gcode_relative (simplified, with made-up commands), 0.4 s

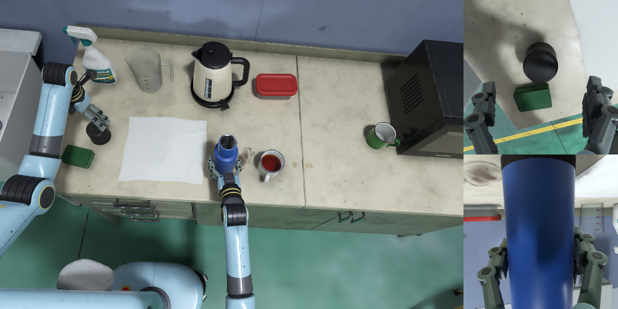R 523 -288 959, 92 16 -36, -18 98 0, 72. L 623 172 995, 0 0 -100, -39 -92 0, 104. Camera 131 -243 1936, 39 -7 -92, 3 -100 9

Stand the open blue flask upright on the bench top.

T1 G91 G1 X-0.4 Y-0.1 Z-5.1 A-0.6 B-0.2 C0.0 S62.2
